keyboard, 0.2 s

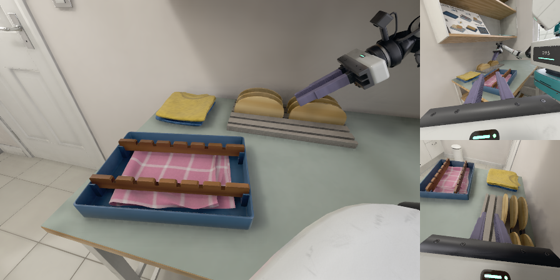R 262 213 469, -75 64 15, 19 0 98, 23. L -396 154 145, 87 1 49, 49 0 -87, 35. Base. Head -37 38. Camera 333, 0 61 79, 100 0 0

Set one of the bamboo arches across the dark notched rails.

R> d37 w23 e1 j2
